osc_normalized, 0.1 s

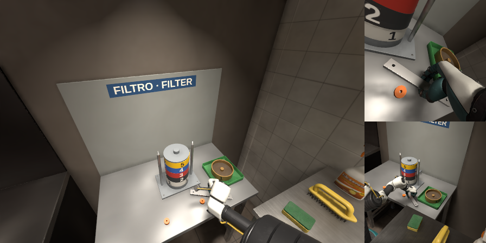R 314 -480 25, 0 0 -100, 70 -72 0, 22, tips 15 27 124, 24 64 126, 6 65 125, -10 40 62, -21 40 56. Base. Camera 60 -62 790, 66 -54 -52, -63 -78 0

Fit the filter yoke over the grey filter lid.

[0.021, 0.023, 0.125, -0.002, 0.000, 0.014, 0.84, 0.000, 0.000, 0.000, 0.000, 0.000, 0.000, 0.000, 0.000, 0.000, 0.000, -0.001, -0.010, -0.004, -0.006, -0.005, 0.000, 0.000, 0.000]
